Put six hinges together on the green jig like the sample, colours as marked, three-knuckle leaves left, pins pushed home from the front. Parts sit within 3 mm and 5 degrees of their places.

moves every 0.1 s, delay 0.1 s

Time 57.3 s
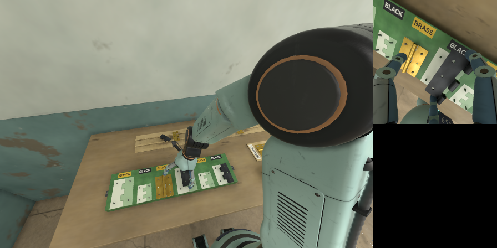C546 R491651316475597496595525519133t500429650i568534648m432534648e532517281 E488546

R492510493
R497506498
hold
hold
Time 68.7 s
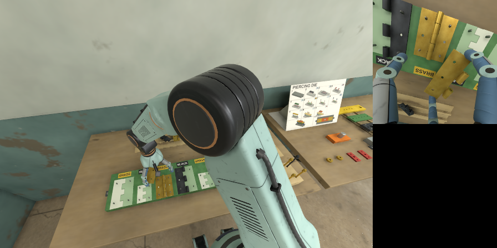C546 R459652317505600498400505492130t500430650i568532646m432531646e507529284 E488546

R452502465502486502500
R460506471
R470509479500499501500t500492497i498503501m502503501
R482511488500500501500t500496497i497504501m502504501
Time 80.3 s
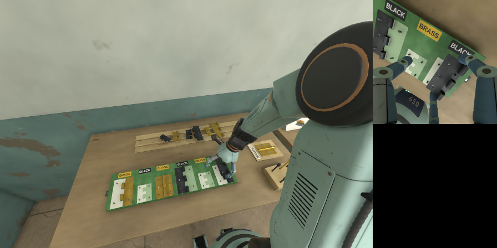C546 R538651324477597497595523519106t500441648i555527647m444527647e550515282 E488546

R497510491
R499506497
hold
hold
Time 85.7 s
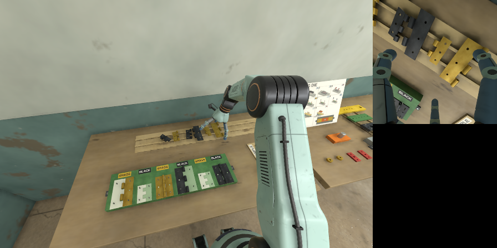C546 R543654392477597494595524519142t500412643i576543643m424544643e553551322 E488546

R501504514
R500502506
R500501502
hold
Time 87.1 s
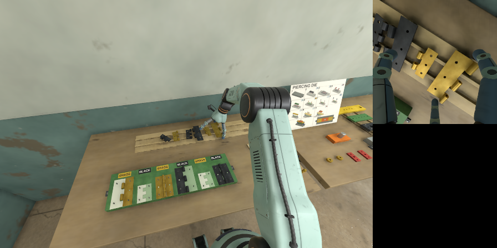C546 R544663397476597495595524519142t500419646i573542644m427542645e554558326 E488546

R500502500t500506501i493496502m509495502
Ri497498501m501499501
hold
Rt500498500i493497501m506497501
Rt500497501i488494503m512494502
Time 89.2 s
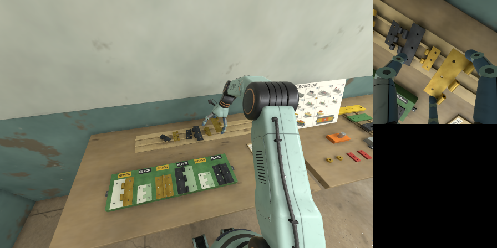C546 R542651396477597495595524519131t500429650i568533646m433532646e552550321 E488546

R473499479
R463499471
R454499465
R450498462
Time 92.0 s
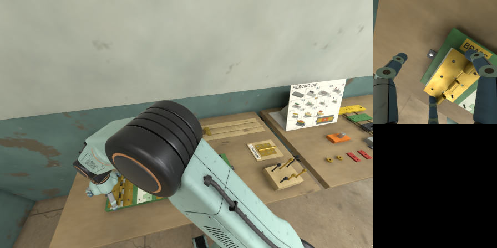C546 R416656298481598497596520521131t500429650i568533646m433532646e490538277 E488546

hold
hold
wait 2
R500501500500500501500
R500502501500499502500
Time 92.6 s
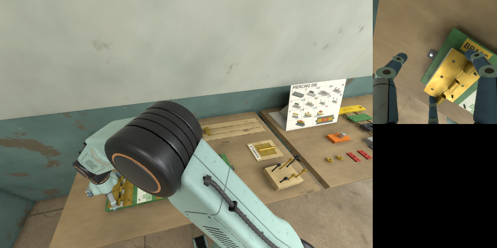C546 R416656298480598497596520521131t500429650i568533646m433532646e491538277 E488546

R500503501500499502500
R500502500
R500502499
R500501499
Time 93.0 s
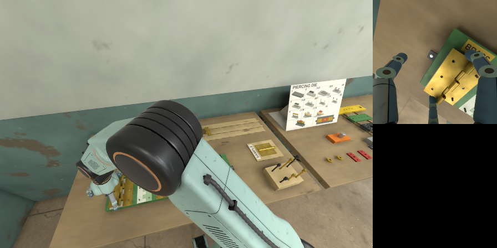C546 R416657298478598497595522522131t500429650i568533646m433532646e491538277 E488546

R501501499
R501501498
R500501499
hold
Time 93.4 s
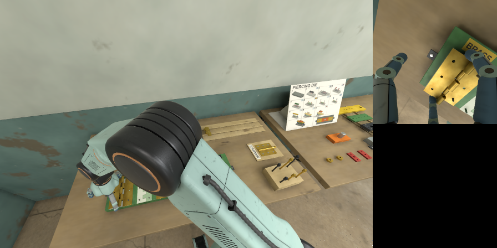C546 R416658298478598497595522522131t500429650i568533646m433532646e490538277 E488546

R500501501
hold
hold
hold
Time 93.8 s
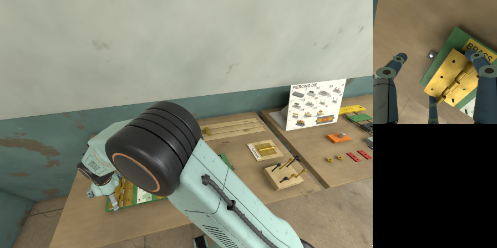C546 R416658298478598497595522522131t500429650i568533646m433532646e490538278 E488546

R500500500i483494503m517494503
R500501500t500494498i491498503m509499503
Rt500487495i503505500m498508500
R499499500t500484493i509509497m492512497
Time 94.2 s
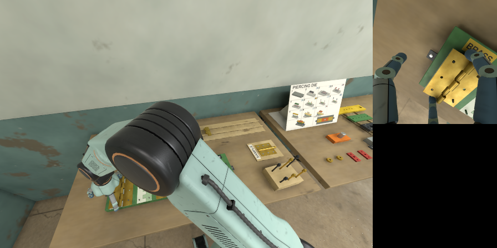C546 R416658298478598497595522522136t500424648i569534646m431533646e490539278 E488546

Rt500488495i509510496m490510496
R499499500i506508497m493508497
Ri502504499m497503499
R499500500m500501500
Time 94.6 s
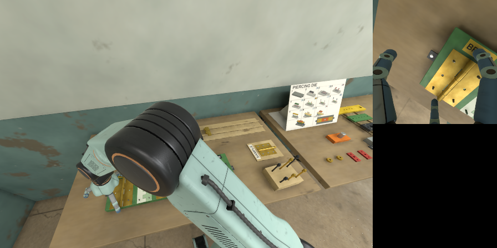C546 R415658298478598497595522522142t500412643i577544643m423545643e490539277 E488546

Ri499500500
hold
hold
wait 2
R500494500
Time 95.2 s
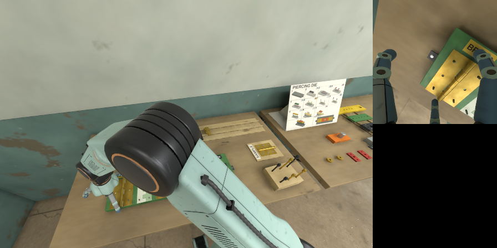C546 R415658298478598497595522522142t500412643i576544643m423544643e490539278 E488546

R502488501
R507482506
R514478512t500505503i495497503m506497503
R525481521t500512504i490494504m511493504
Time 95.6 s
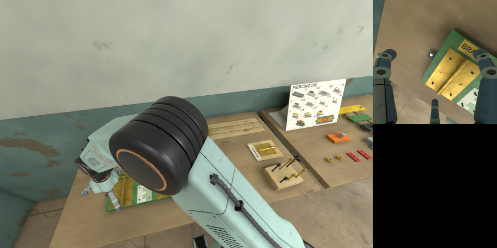C546 R418651301478597497595522522142t500413644i576544643m424544643e495534277 E488546

R536487530500500501500t500511503
R544495537t500508501i491495501m509494501
R548500540499500501500i489494500m511494500
R549503542499501501500t500502500i490494500m510495500
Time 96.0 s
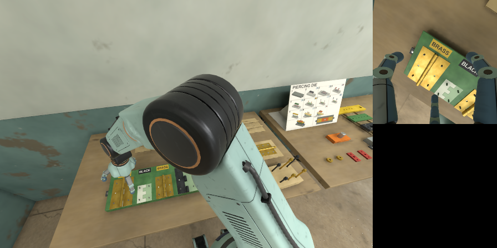C546 R436648315476597497595524521130t500425647i563536647m438536647e506529283 E488546

R549503542499501501500t500507500i490494500m510495500
R550503542500500501500t500509500i496498500m504498500
R550503542500500502500t500510500i496498500m504498500
R549503542t500509500i497498500m503498500
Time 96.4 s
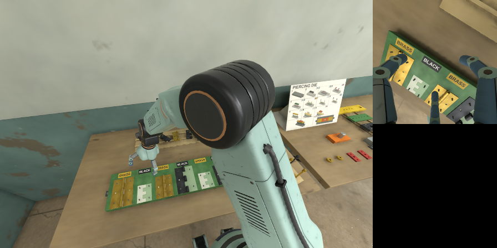C546 R457649334473596496594527520112t500434647i554532647m446531647e516528291 E488546

R549503541499500501500t500501500i498499500m502499500
R549503541499500501500t500501500i492495500m508495500
R550503542500500502500t500502500i499499500m501499500
R550503542t500504500
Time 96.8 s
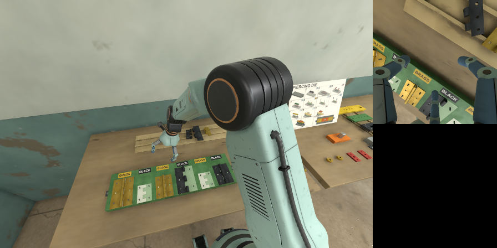C546 R479650352471596495593530520101t500437647i549528647m451528647e526530299 E488546

R549503541500501501500
R549503541499501501500
R550503542499500501500
R549503541500500501500
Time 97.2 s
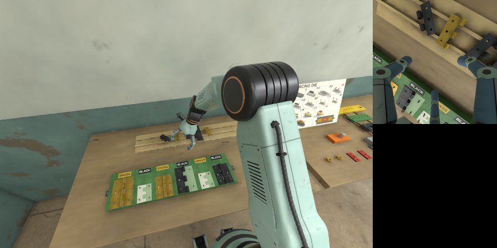C546 R500651370469595493593532519102t500440647i551529647m449529647e535536309 E488546

R549503541
R547504540500500501500
R544506537
R536508530
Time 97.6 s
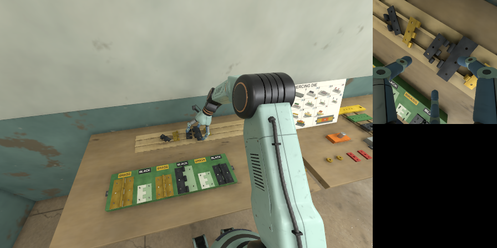C546 R520653387467594493592534519102t500440647i551529647m449529647e545546319 E488546

R527508523
R518507515
R512505509
R505503504
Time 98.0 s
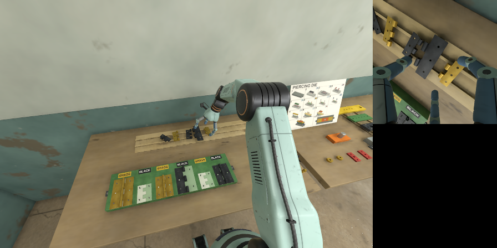C546 R529656394467594493592534519102t500440647i551529647m449529647e549553323 E488546

hold
hold
hold
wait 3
R500507501
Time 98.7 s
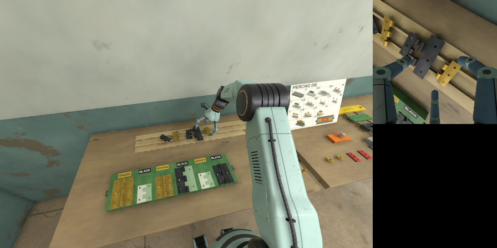C546 R530656394467594493592533519102t500440647i551529647m449529647e549553323 E488546

R500514501
R500516500
R500513500t500505500i495497500m505497500
R500509500t500511500i490494500m510494500
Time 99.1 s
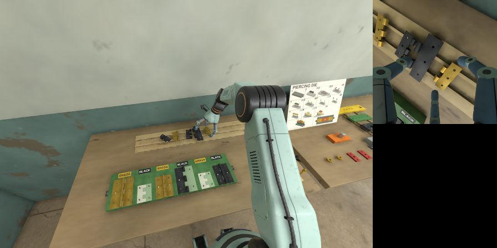C546 R530662394467594493592533519102t500440647i551529647m449529647e549557325 E488546

R500505500i490494500m510494500
R500502500t500508500i490494500m510494500
Rt500505500i500501500m499501500
Rt500505500m499502500
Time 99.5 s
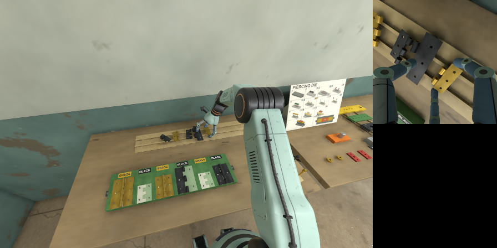C546 R530664395467594493592533519082t500452647i544524647m456523647e549557326 E488546

Rt500500499i498500500m502500500
Rt500502499i492497499m508497499
Rt500505499i487494499m513493499
R500499500t500509499i485492498m516492498
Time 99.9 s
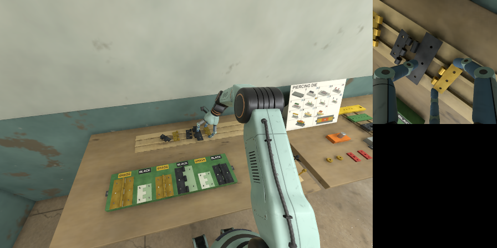C546 R530664394467594493592533519079t500456646i543523647m457523647e549557326 E488546

R500498500
R500495500
R500492500t500501500
R500486500
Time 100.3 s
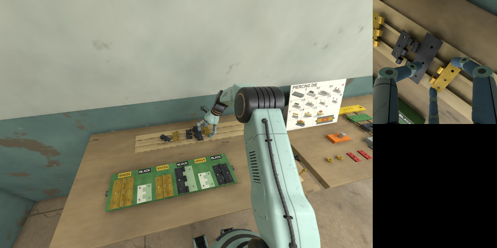C546 R530662395467594493592533519072t500463645i543520647m457520647e549556325 E488546

R500481500i485497498
R500477500
R500476500
R500484500
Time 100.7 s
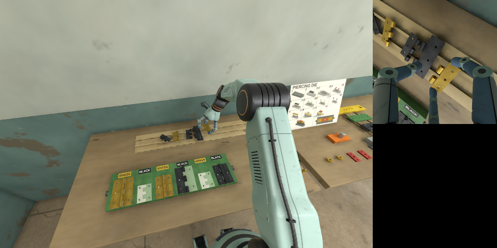C546 R530653395467594493592533519072t500462645i543520646m457519647e549552322 E488546

R500494500
hold
hold
R500500495
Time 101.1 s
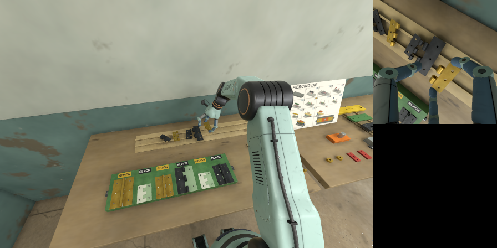C546 R530651395467594493592533519072t500462645i543520646m457519647e549551322 E488546

R499500489
R499499480
R498499470500500501500
R498499459499500503500
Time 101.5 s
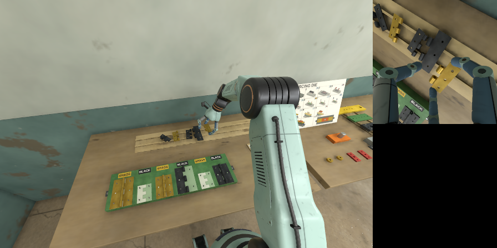C546 R529651386467594494592534519072t500462645i543520646m457519647e549544318 E488546

R497499449499500504500
R497499443499500504500
R497498439499499505500
R497499440498499505500
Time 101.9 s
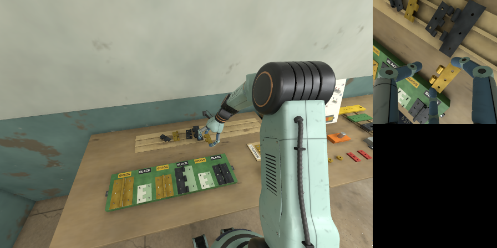C546 R528651362461592493590540519072t500462645i543520646m457519647e550531306 E488546

R497499440498500505500
R496499440498500505500
R496499438498499505500
R497500441498499505500
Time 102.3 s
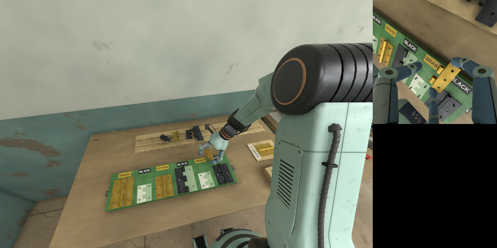C546 R526650336454589491587547518072t500462645i543520646m457519647e551522294 E488546

R497502446499499504500
R497506456
R498510467
R499511481
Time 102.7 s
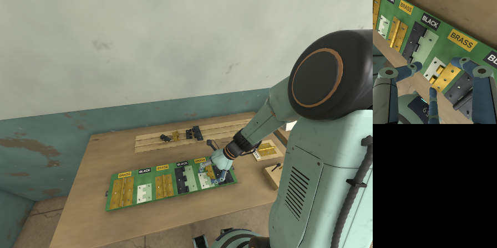C546 R525653316451587490585550519072t500462645i543520646m457519647e551518288 E488546

R499510491499500500500
R500506498
hold
hold
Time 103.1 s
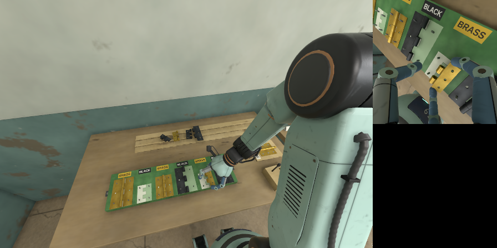C546 R525655314451587490585550518072t500462645i543520646m457519647e551519290 E488546

hold
hold
R500500500
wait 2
R499502500500500499500
R499503500
R499504499500499499500
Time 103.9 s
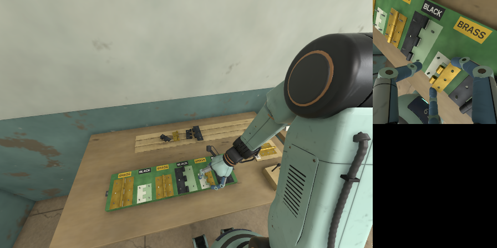C546 R525656314452587490585549518072t500462645i543520646m457519647e551520291 E488546

R500504500
hold
R500501500
R500501500
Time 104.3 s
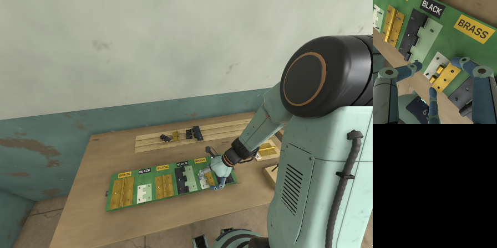C546 R525657314453587489585549519072t500462645i543520646m457519647e551520292 E488546

hold
R500501500
hold
hold
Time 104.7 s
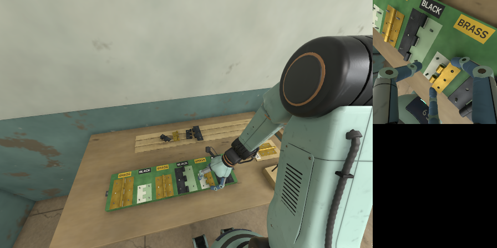C546 R525657314453587489585548519071t500462645i543519646m457519647e551521292 E488546

Ri486496498m514496498
R500501500t500498500i489497499m511497498
Rt500489501i498502500m502502500
Rt500481501i507508500m493508500
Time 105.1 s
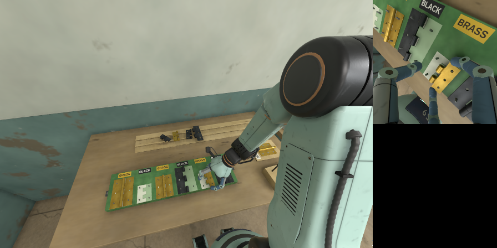C546 R525658314453588489585548519072t500462645i543518646m457519646e551521292 E488546

Rt500481501i509509500m491509500
R499500500i511511500m492509499
R498500500i511511501m496506500
Ri510512500m499503500
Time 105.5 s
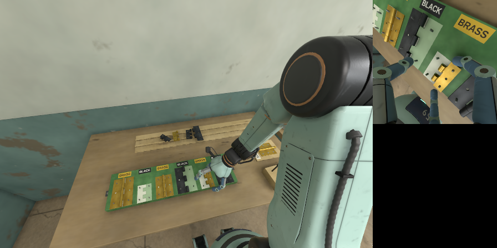C546 R524657314453587490585548519097t500442647i548522646m449528646e551520292 E488546

R499501500i509512500
Ri509513499
Ri508513499
Ri508514499
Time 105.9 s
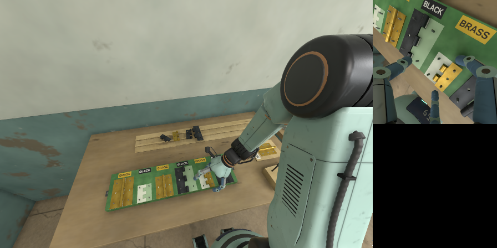C546 R524657313453588490585548520102t500441647i552526646m448530647e550520291 E488546

Ri507514499
Ri507515499
hold
R500502501i506515499
R500498501i506515499
R500493503
R499485509498501499500
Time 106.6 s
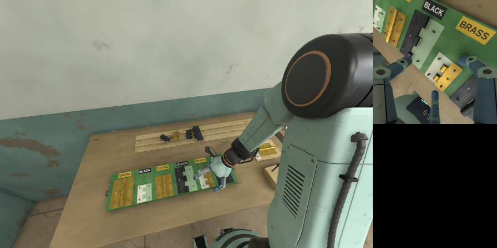C546 R524655313453588490585548520107t500441647i555536646m448530647e550519289 E488546

R496479517499500498500t500492500i505501500m494503500
R493481531500500497500t500480500i512500500m483509500
R491489543501500496500t500475497i518503497m476513496
R489497554501500494500
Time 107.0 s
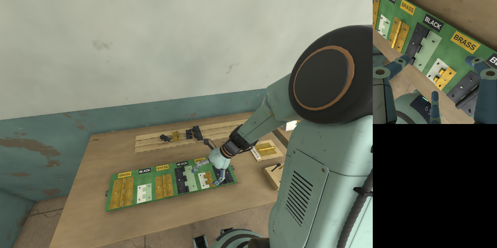C546 R522648324456589490587545519131t500427647i565541646m438536647e548518288 E488546

R487503559501501492500t500489497i508502498
R486505561502501491500t500494498
R486505561503501491500m499501500
R487506562503501492500t500500499
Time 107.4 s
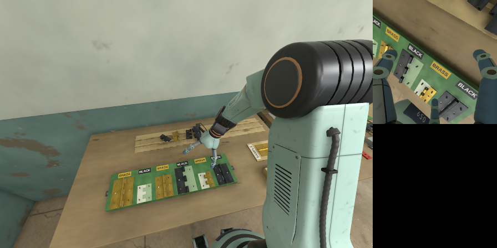C546 R517649349467594492592534519142t500412643i576544643m424543643e543526299 E488546

R487506561503500492500t500501500
R487507559503500493500
R488508556502501495500
R491509547502501497500
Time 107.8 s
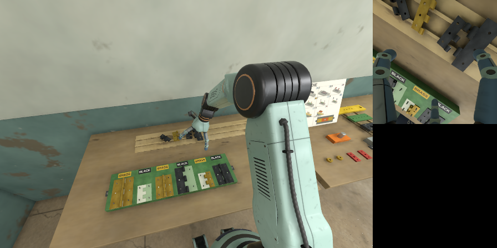C546 R511652375477597494595523520142t500412643i576544643m424544643e538540313 E488546

R493509537
R495507523501500500500
R497505514
R499502506
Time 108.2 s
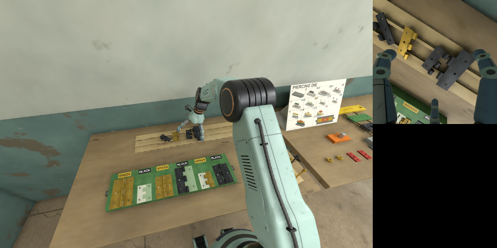C546 R509655389479598495596521520142t500412643i576544643m424544643e536550320 E488546

hold
R500500500
hold
hold
